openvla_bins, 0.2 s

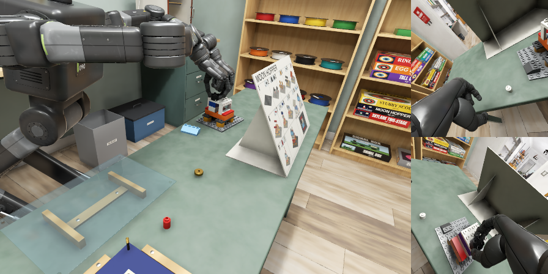R 38 -161 908, -6 84 53, 98 13 -11, 24, tips 15 26 124, 24 64 125, 7 65 124, -10 43 56, -22 42 50. L 90 -234 1159, -8 87 48, -97 -18 17, 17, tips 15 -25 124, 15 -69 125, 6 -44 74, -10 -40 66, -21 -39 60. Base. Camera 1173, 8 -87 -49

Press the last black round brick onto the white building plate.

128 129 129 128 128 128 23 128 128 128 128 128 128 127 127 128 128 128 128 128 128 128 128 128 128 128 128 128 45 128 128 128 128 128 128 128 128 128 128 128 128 128 128 128 128 128 128
